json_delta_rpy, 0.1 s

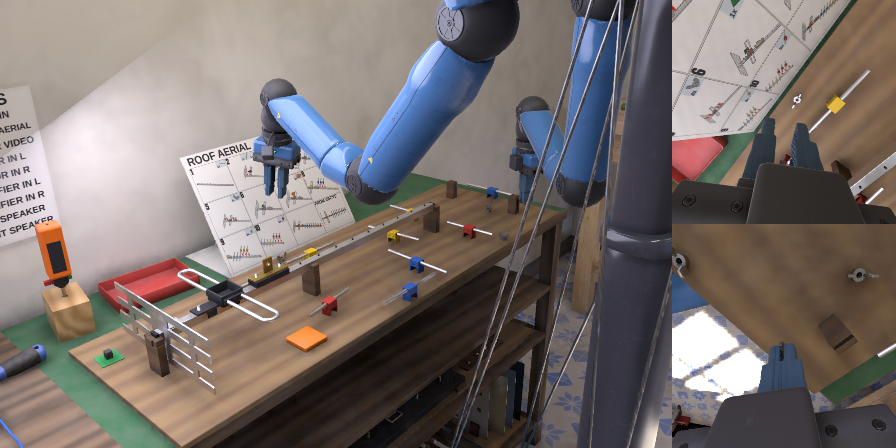R 315 -430 81, 0 0 -100, 84 -54 0, 2. L 643 133 189, 19 -2 -98, -89 -42 -16, 20. Base. Camera -415 1010 666, 65 -66 -38, -72 -69 -4

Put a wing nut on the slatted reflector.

{"right": {"grip": 0.00}, "left": {"position": {"x": -0.3, "y": 0.0, "z": -22.1}, "rotation": {"roll": 0.2, "pitch": 1.4, "yaw": 0.0}}}
